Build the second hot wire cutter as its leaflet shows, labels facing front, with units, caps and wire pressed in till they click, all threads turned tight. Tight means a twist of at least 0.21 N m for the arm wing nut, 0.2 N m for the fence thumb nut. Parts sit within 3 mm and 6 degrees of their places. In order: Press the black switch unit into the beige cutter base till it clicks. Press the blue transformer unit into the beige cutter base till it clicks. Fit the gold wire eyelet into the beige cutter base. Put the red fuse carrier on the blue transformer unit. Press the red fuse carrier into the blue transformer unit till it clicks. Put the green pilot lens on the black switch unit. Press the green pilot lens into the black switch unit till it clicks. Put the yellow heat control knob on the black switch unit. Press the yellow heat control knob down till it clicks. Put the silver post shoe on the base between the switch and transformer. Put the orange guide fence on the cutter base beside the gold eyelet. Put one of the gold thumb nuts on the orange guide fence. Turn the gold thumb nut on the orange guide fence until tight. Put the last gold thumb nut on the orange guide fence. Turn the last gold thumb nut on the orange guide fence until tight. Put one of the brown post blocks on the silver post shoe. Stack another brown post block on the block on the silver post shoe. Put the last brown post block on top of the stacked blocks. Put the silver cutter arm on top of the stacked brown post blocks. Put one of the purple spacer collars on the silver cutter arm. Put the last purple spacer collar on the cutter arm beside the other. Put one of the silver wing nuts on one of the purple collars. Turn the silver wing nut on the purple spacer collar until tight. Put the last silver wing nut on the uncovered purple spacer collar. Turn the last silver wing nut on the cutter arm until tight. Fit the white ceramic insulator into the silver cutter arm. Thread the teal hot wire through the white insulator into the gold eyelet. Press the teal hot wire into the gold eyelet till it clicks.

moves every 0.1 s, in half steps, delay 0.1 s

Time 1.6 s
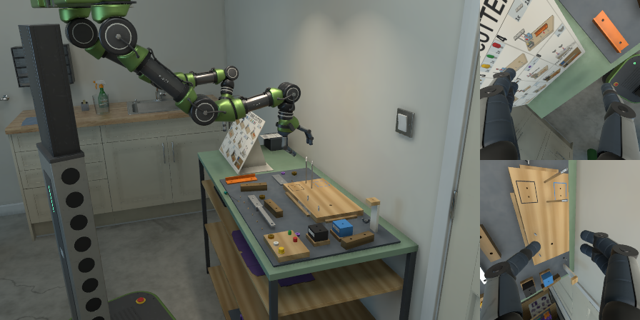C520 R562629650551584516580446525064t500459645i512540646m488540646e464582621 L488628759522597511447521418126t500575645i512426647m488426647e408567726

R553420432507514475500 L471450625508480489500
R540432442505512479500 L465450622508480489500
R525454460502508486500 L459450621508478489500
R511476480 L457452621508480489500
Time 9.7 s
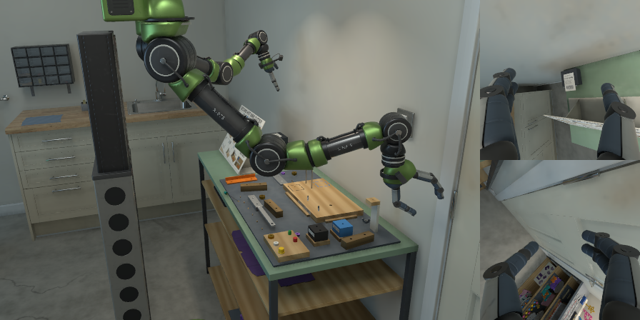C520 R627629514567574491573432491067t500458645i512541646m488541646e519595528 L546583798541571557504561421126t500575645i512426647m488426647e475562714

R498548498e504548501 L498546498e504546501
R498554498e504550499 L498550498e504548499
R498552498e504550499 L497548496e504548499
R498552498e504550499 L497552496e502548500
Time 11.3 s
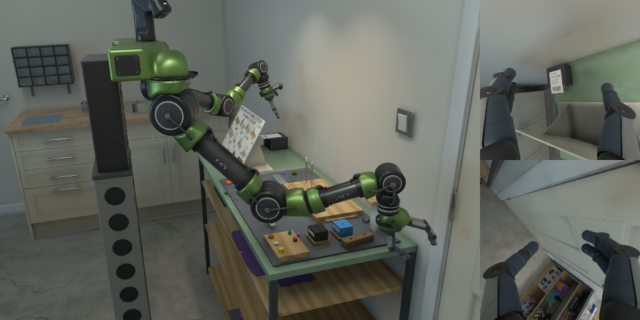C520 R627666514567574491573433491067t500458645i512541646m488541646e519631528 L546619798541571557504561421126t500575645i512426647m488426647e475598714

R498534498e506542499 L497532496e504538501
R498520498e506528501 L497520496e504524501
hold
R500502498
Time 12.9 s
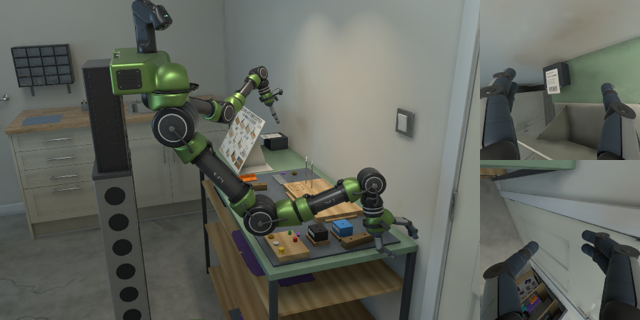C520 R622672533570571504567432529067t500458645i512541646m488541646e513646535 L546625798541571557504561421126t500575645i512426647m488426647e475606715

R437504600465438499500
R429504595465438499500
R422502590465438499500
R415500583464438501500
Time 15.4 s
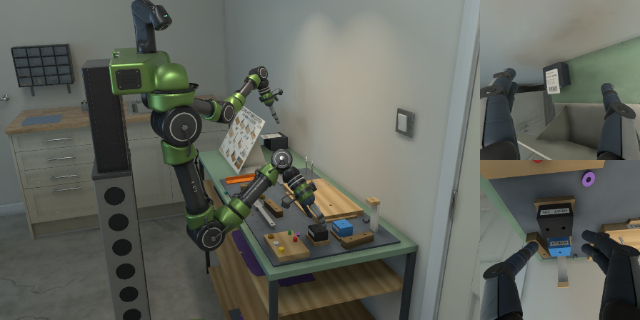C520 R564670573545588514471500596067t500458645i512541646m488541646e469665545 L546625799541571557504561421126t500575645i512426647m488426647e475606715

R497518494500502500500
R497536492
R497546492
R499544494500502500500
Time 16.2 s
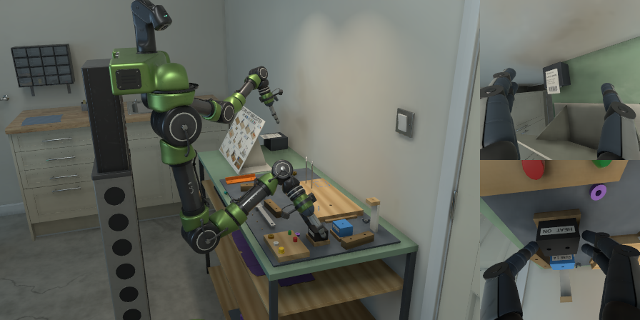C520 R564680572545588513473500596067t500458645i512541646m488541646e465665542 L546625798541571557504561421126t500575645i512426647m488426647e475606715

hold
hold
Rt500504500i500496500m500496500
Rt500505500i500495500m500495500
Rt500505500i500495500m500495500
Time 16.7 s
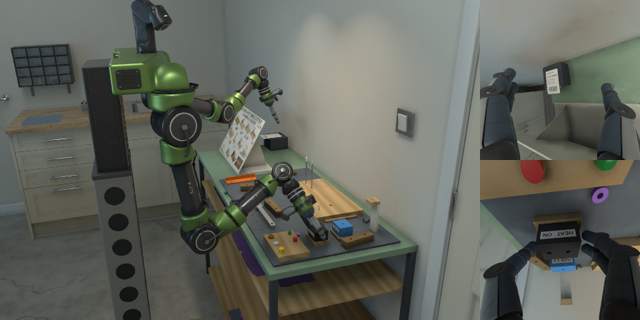C520 R564681571545588513473500596064t500459645i512540646m488540646e465665542 L546625799541571557504561421126t500575645i512426647m488426647e475606715

Rt500505500i500495500m500495500
Rt500505500i500495500m500495500
Rt500505500i500495500m500495500
Rt500499500i500495500m500495500
Rt500511498i500492499m500492499
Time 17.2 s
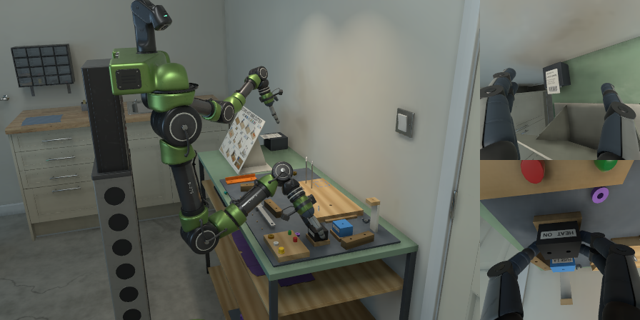C520 R564681571545588513473500596053t500463645i512534647m488534647e465665542 L546625799541571557504561421126t500575645i512426647m488426647e475606715

Rt500524493i500483496m500483496
Rt500535488i500476493m500476493
Rt500532488
Rt500532489i500474493m500474493
hold
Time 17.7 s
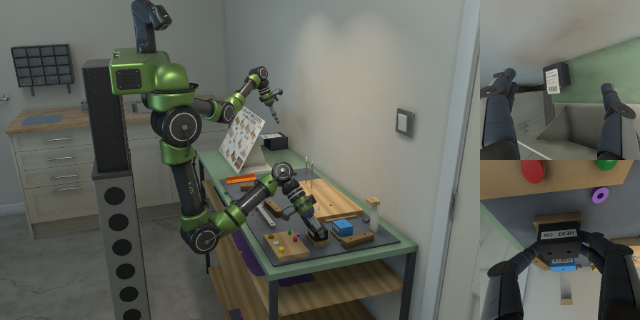C520 R564681571545588513473500596050t500467644i512533646m488533646e465665542 L546625798541571557504561421126t500575645i512426647m488426647e475606715

hold
R500482498
R500468498
R500458498
R498452498
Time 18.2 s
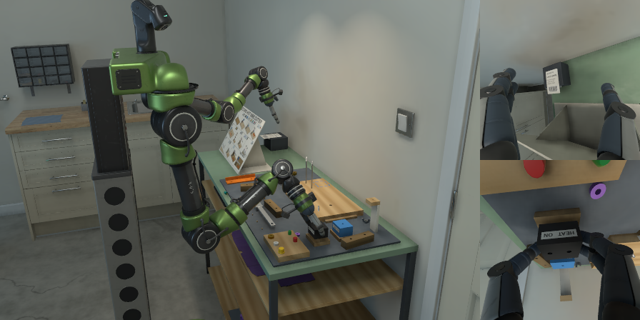C520 R564678571545588513473500596049t500467644i512533647m488533647e465665543 L546625799541571557504561421126t500575645i512426647m488426647e475606715

R500430502
R504410514
R518428544502500502500
R533462578
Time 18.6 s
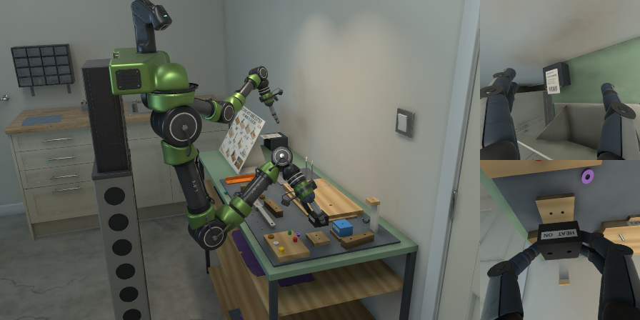C520 R565666573545588513473500596049t500467644i512533647m488533647e471664546 L546625798541571557504561421126t500575645i512426647m488426647e475606715

R541498603503500504500
R539512616
R533516619504498501500
R527514619504498501500
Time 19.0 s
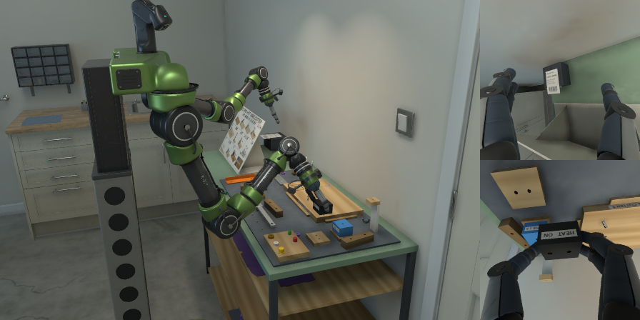C520 R572665591544589514473499596049t500467644i512533647m488533647e481660555 L546625799541571557504561421126t500575645i512426647m488426647e475606715

R519512620
R513510621502500502500
R508510624
R502506625
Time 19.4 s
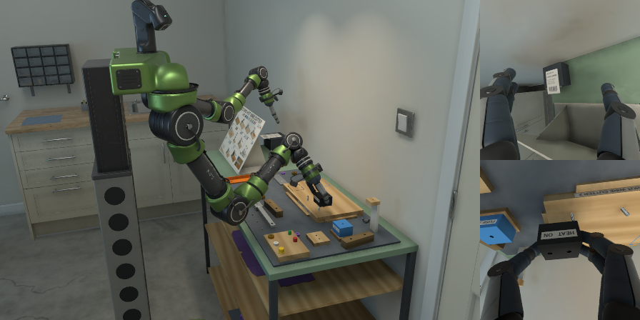C520 R575667612543589515473497596049t500467644i512533647m488533647e488654566 L546625798541571557504561421126t500575645i512426647m488426647e475606714

R494504624
R485500623
R477498620
R469496622500498500500
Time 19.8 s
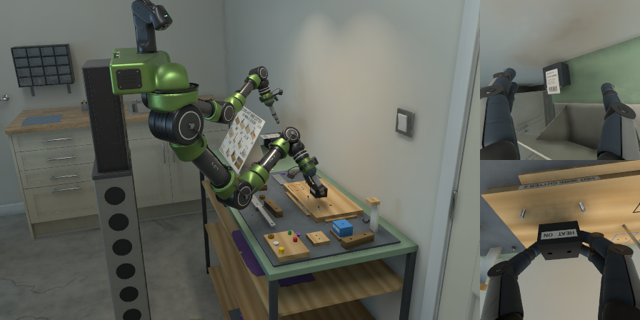C520 R574668635543589515473497596049t500467644i512533647m488533647e492647579 L546625799541571557504561421126t500575645i512426647m488426647e475606714

R460492619
R454490618500498498500
R447488613
R441488609497500496500
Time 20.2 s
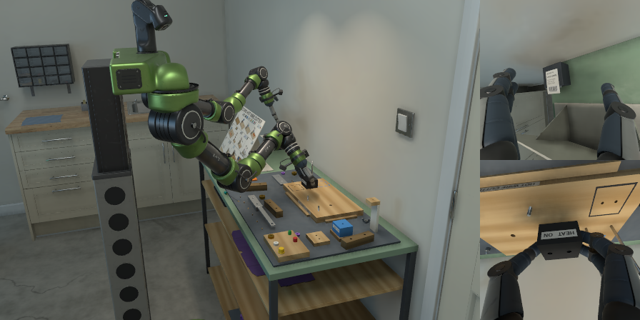C520 R568668656543589514472498596049t500467644i512533647m488533647e492637592 L546625799541571557504561421126t500575645i512426647m488426647e475606714

R438494602
R440504589497498496500
R458524557500498498500
R477536525
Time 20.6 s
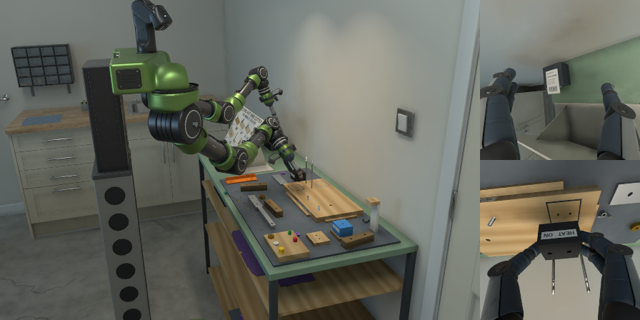C520 R558668674545588513472501596049t500467644i512533647m488533647e489626605 L546625799541571557504561421126t500575645i512426647m488426647e475606714

R492530503
hold
R499502496
Rt500531490i500473492m500473492
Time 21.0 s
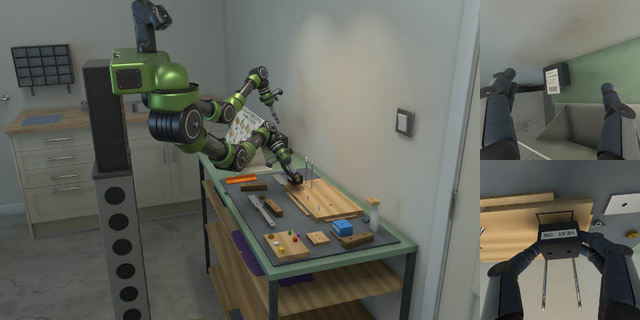C520 R557672676545588513472500596049t500467644i512533647m488533647e488624607 L546625798541571557504561421126t500575645i512426647m488426647e475606714

hold
hold
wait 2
R497496494
hold
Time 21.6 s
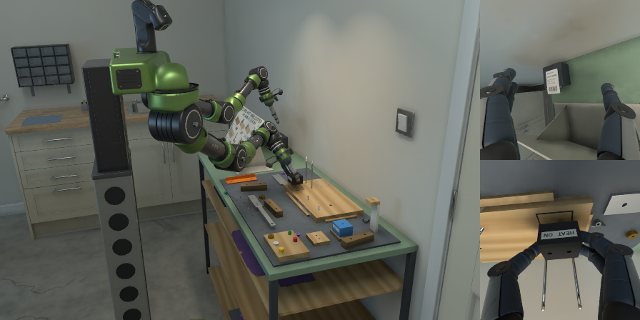C520 R557672676545588513471500596049t500467644i512533646m488533646e488624607 L546625799541571557504561421126t500575645i512426647m488426647e475606714

hold
hold
R503506492504500499500
R506516487
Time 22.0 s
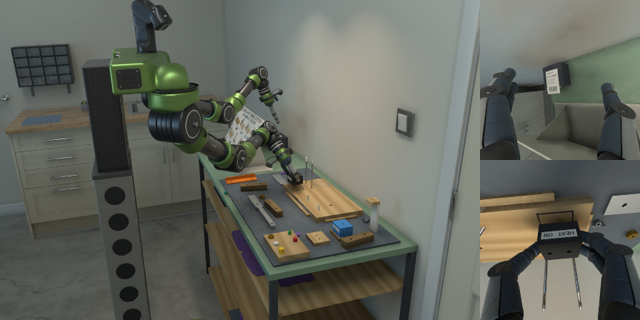C520 R557672676545588513471500596049t500467644i512533646m488533646e488624607 L546625799541571557504561421126t500575645i512426647m488426647e475606714

R506516487504500499500
hold
R497504496
R498508498
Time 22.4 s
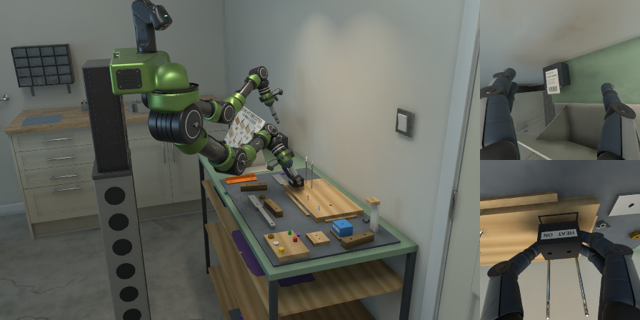C520 R558675674545588515471498596049t500467644i512533646m488533646e488626605 L546625798541571557504561421126t500575645i512426647m488426647e475606714

R498512498
R497512496
R497508496
hold
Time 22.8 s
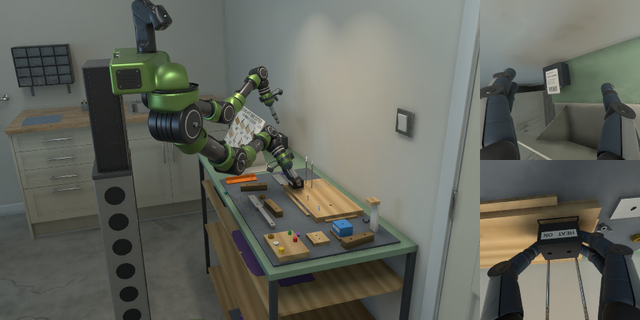C520 R558677674545588515471498596049t500467644i512533646m488533646e488626605 L546625799541571557504561421126t500575645i512426647m488426647e475606714

hold
hold
R497500496
R499504496
R499510496
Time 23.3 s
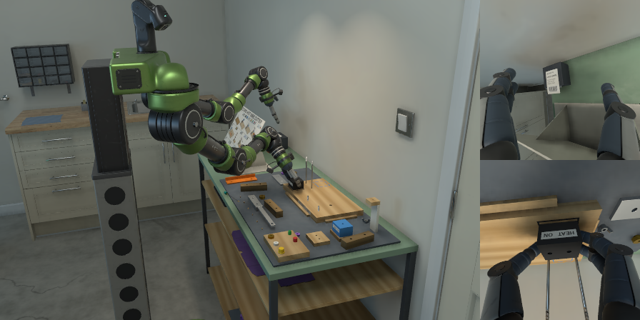C520 R558678674545588515471498596049t500467644i512533646m488533646e488626605 L546625799541571557504561421126t500575645i512426647m488426647e475606714

R499514496
R497520496
R497526496
R497528496500500502500
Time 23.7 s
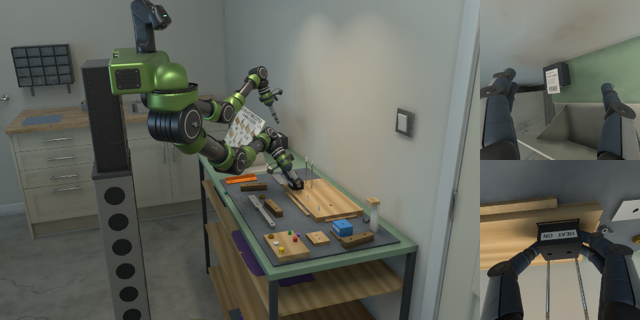C520 R558679675546588515472498596049t500467644i512533646m488533646e488626605 L545625798541571557504561421126t500575645i512426647m488426647e475606714

R499530496
Rt500532489i500475493m500475493
R499528494
hold
R499526494
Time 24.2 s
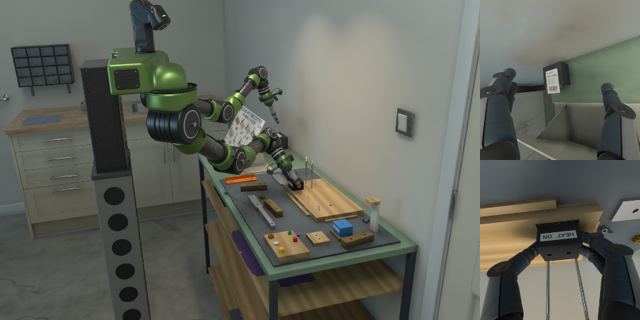C520 R558679675546587516472497596049t500466644i512532646m488533646e489626605 L545625798541571557504561421126t500575645i512426647m488426647e475606714

R499518494
R499508494
R499500494
R499492494
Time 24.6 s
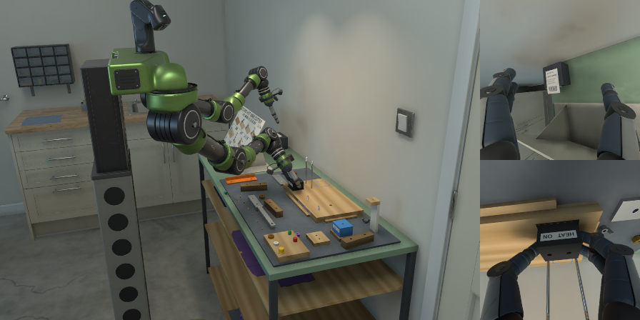C520 R558679675545588516472497596049t500466644i512533646m488533646e489626605 L545625798541571557504561421126t500575645i512426647m488426647e475606714

R497490494
hold
R497492496
hold
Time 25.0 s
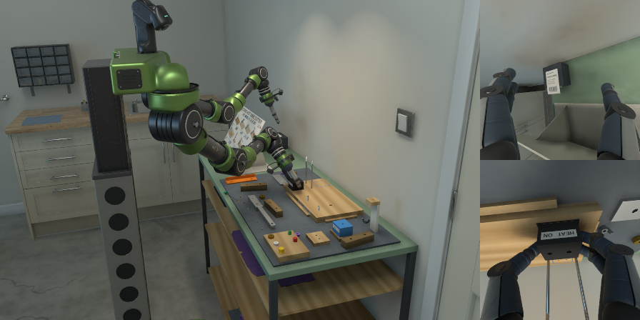C520 R558679675545588515471498596049t500467644i512533646m488533646e488627605 L546625799541571557504561421126t500575645i512426647m488426647e475606714

hold
R499496496 L502500473498496498500t500496500i500504500m500504500
R499498496t500524493i500480495m500480495 L511504450495490497500t500488500i500512500m500512500
Rt500509498i500493499m500493499 L525510418493484493500t500488500i500512500m500512500
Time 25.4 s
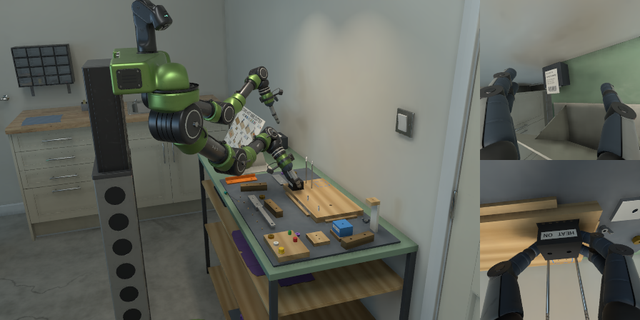C520 R558679675545588515471498596050t500467644i512533646m488533646e488627605 L546626797541572557505560420126t500573646i512428647m488428647e475607714

R499496496t500499500i500501500m500501500 L538516396490480489500t500489500i500511500m500511500
R499486496t500498500i500502500m500502500 L544524381488480488500t500489500i500511500m500511500
R501472494502502500500t500497500i500503500m500503500 L543530377486484488500t500489500i500511500m500511500
R507454475510508497500t500496500i500503500m500503500 L541532377486488490500t500489500i500511500m500511500
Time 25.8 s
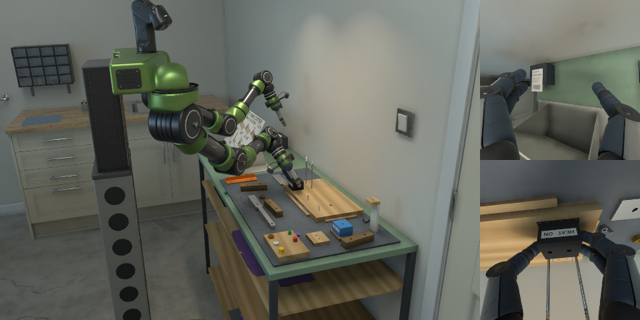C520 R558677675545588516472498596054t500464644i512536646m488536646e488626605 L552629779538572557518555418098t500558646i512443647m488443647e478618705

R513446450521514493500t500495501i500504500m500504500 L539532377485490492500t500489500i500511500m500511500
R518458415529518490500i500503500 L537530376483492494500t500494500i500504500m500504500
R520476386535518487500 L536528374481492495500t500492500i500506500m500506500
R514500371531516488500i500499500m500501500 L536524374481494497500t500498500i500503500m500503500
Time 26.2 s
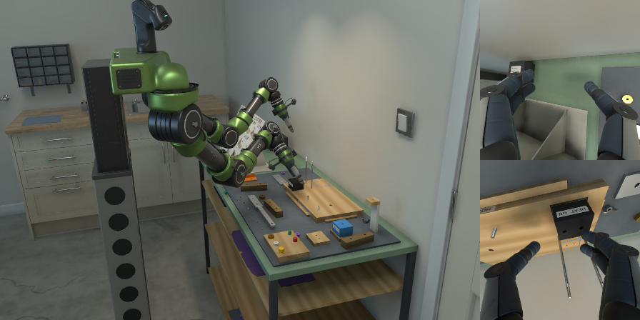C520 R560669666550584522479487597063t500460645i512541646m488539646e488635598 L559635758538576553526546415077t500547646i512453647m488453647e479629695

R507512366525514490500 L535522376482496499500t500496500i500504500m500504500
R501520366521512493500 L535520376480496499500t500492499i500506500m500506500
R499520369517510493500 L533516376480496501500t500479496i500515498m500515498
R495520369515508494500 L534514372480498503500t500495499i500504499m500504499
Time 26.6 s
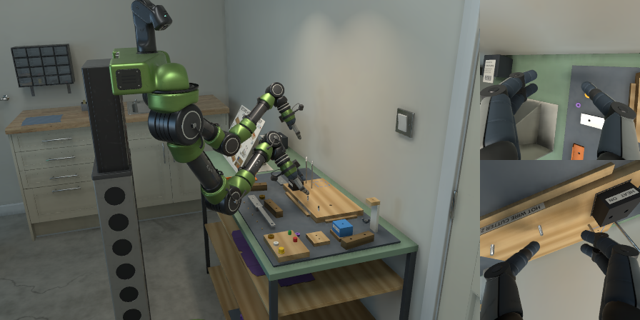C520 R562671643557576531485472595064t500459645i512540646m488540646e482651578 L566639737538581545529536411065t500540645i512459647m488459647e481634685

R493516368513508494500 L532510372482498505500t500506501i500498500m500498500
R493512366512510496500 L532510370482498505500t500512502i500493501m500493501
R493506368510512497500 L530508370483498507500
R493500370510514499500 L530506370483500508500
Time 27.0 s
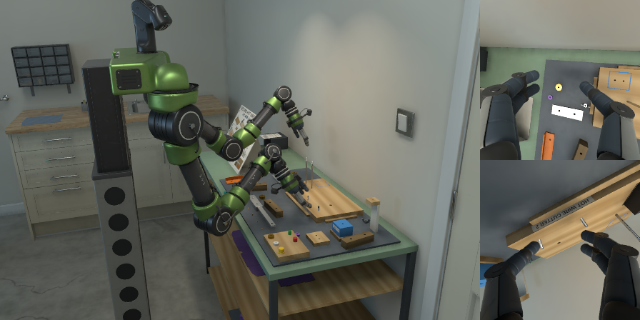C520 R562674620560572534489465593064t500459645i512540646m488540646e474661560 L572642714535586537530527408064t500541646i512460647m488460647e484637677

R493496370508516499500 L528506371483500510500
R499492369508520501500 L526508371483502510500
R504490370507524503500 L524508369484502512500
R512490371507530503500 L522510370486502514500
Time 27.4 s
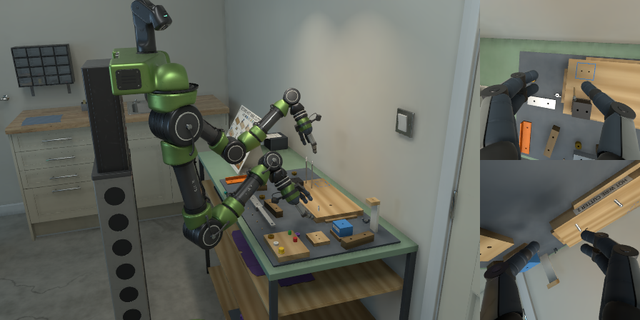C520 R561673598564570532498460592064t500459645i512540646m488540646e467665547 L577643692529592528528519406066t500542646i512459647m488459647e488637668

R518494374507534505500 L520510370486502516500
R527498375505536505500 L516514370488504518500
R533506376503536506500 L514514371488504518500
R537514380501536504500 L516516370488502516500
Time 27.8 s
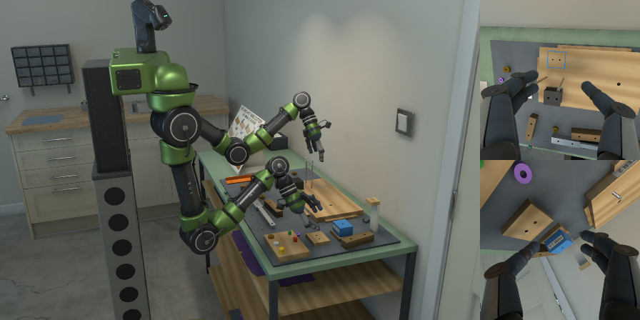C520 R565672576567571522517456588064t500459645i512540646m488540646e464665542 L580646669520596520525515404066t500542646i512459647m488459647e492635659

R540522381501536504500 L520516372488500514500
R538528383499534504500 L522516372489500510500
R534534386499532504500 L522518372489500508500
R527534403496528503500 L520520372491500507500
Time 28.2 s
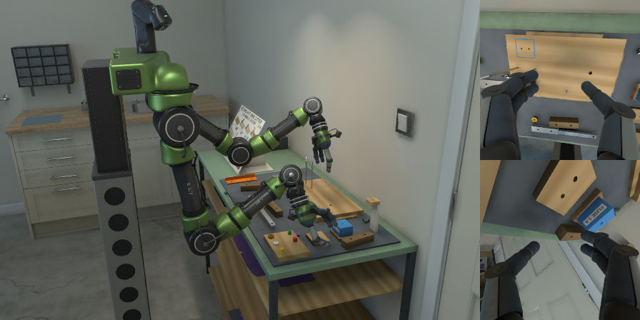C520 R572677554568573508536457582064t500459645i512540646m488540646e466665540 L584649646512598514524511403066t500542646i512459647m488459647e496633650

R518528427498520502500 L518524374491498507500
R508516458498512500500 L516526374491498507500
R503506481 L514530375491498505500
L510532375491498505500
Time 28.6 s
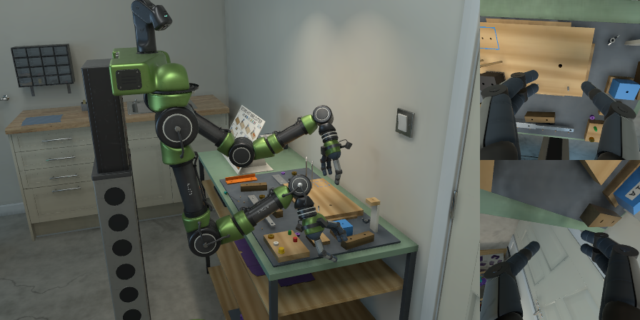C520 R576681542567574500546458578064t500459645i512540646m488540646e468665539 L588653624507599509524507403066t500542646i512459647m488459647e499630641

L505536376491498505500
L501538377493498505500
L499540377493498505500
L495544378493496505500
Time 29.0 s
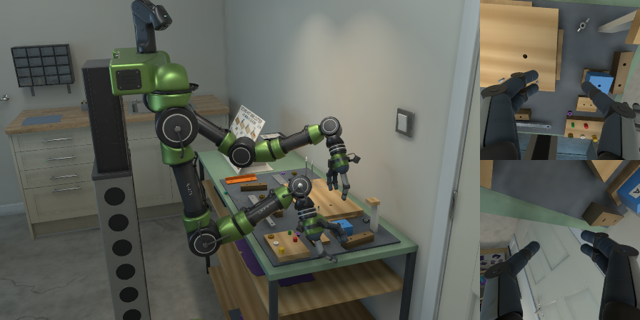C520 R576682542567574500546458578064t500459645i512540646m488540646e468665539 L589660602503600504525503403066t500542646i512459647m488459647e500627631

L491546382
L490540400494498503500
L489532425496498501500
L492518457
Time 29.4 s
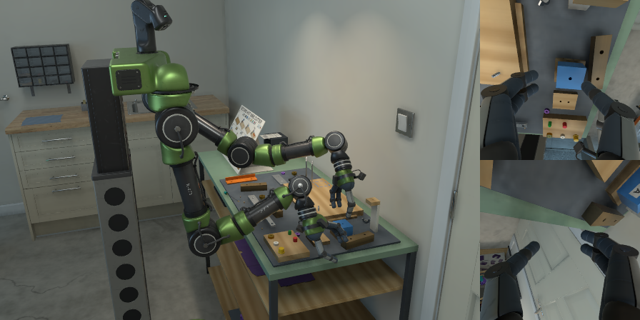C520 R576682542567574500546458578064t500459645i512540646m488540646e468665539 L588668582500600501527502404066t500542646i512459647m488459647e501624622

hold
L495500497
hold
hold
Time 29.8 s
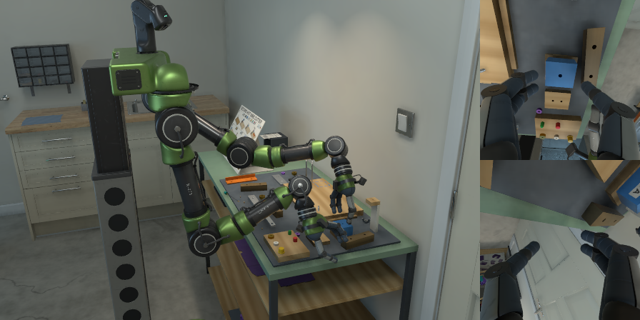C520 R576682542567574500546458578064t500459645i512540646m488540646e468665539 L588670578500600501527501404066t500542646i512459647m488459647e500623620

hold
hold
R496498503 L498498502
R497498505 L499498504
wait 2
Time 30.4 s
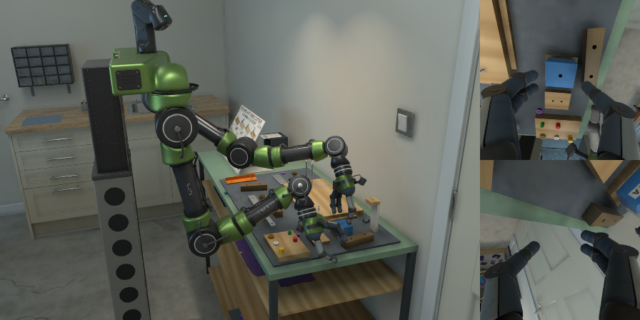C520 R576682542567574500546458578064t500459645i512540646m488540646e468665539 L588670578500600501527501404066t500542646i512459647m488459647e500624620

R498498502
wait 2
L498516502498500500500
L498532502
L498542502
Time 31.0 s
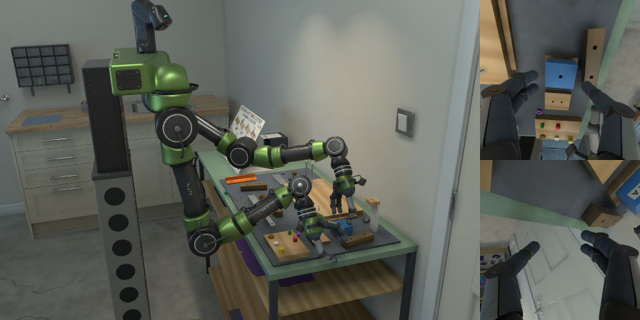C520 R576682542567574500546458578064t500459645i512540646m488540646e468665539 L588671578500600500527500404066t500542646i512459647m488459647e500624620

L498538500
L496534501
L496528501
L496518501
